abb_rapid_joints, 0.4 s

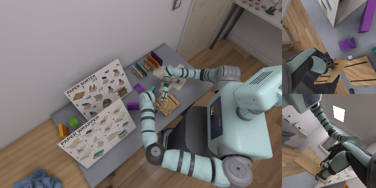R joints 1 35 -3 119 132 -81 -39, 326 -142 212, 7 71 -70, 11 69 71, 75, tips 13 -5 105, 21 84 106, 5 83 105. L joints 85 17 -79 80 -110 105 -65, 362 -90 181, -46 -56 -69, -4 -76 65, 0, tips 13 -33 105, 22 -45 106, 6 -47 105. Torso joints 337. Base. Camera 400 288 1107, 8 -45 -89, -98 -18 1
T_ROB_R: MoveAbsJ [1.4,34.6,-2.7,119.1,132.4,-80.6,-39.2], vmax, fine, tool0;
T_ROB_R: g_MoveTo 75.2;
T_ROB_R: Set_thumb [12.7,-4.6,104.6];
T_ROB_R: Set_index [20.5,83.5,105.6];
T_ROB_R: Set_middle [4.8,83.0,105.3];
T_ROB_L: MoveAbsJ [84.7,17.0,-78.8,79.5,-110.1,105.3,-65.3], vmax, fine, tool0;
T_ROB_L: g_MoveTo 0.2;
T_ROB_L: Set_thumb [12.7,-33.1,105.1];
T_ROB_L: Set_index [22.2,-44.8,106.1];
T_ROB_L: Set_middle [5.7,-47.1,105.0];
Set_torso [336.7];
Set_base [0.0,0.0,0.0];

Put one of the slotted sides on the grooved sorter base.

T_ROB_R: MoveAbsJ [-4.2,36.4,3.7,122.6,126.2,-73.9,-34.7], vmax, fine, tool0;
T_ROB_R: g_MoveTo 44.2;
T_ROB_R: Set_thumb [12.8,12.0,104.9];
T_ROB_R: Set_index [19.8,66.3,105.7];
T_ROB_R: Set_middle [5.6,64.3,105.4];
T_ROB_L: MoveAbsJ [81.7,16.4,-76.9,78.5,-108.5,105.4,-56.0], vmax, fine, tool0;
T_ROB_L: g_MoveTo 0.0;
T_ROB_L: Set_thumb [16.6,-58.9,93.2];
T_ROB_L: Set_index [17.8,-33.8,102.1];
T_ROB_L: Set_middle [4.5,-36.6,99.5];
Set_base [0.0,0.1,0.0];
